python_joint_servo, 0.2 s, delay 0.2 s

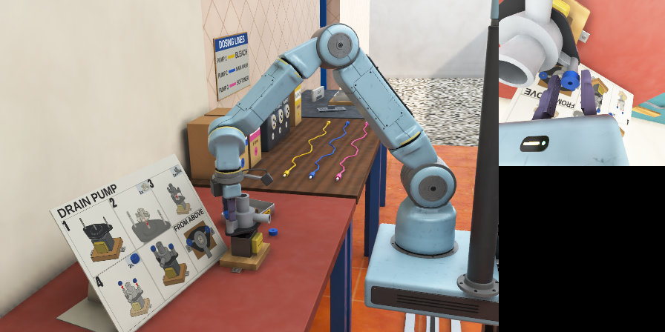R joints -14 29 17 104 -26 56 -18, 503 216 151, 1 0 -100, -63 77 0, 33. Torso joints 545. Base. Camera 51 1283 643, 33 -89 -30, -94 -33 -5
arm.servo_j([-0.239, 0.514, 0.295, 1.819, -0.454, 0.971, -0.313])
arm.gripper.move(0.033)
torso.move(0.545)
base.move(0.000, 0.000, 0.000)

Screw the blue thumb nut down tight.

arm.servo_j([-0.062, 0.526, 0.510, 1.855, -0.594, 0.982, -1.105])
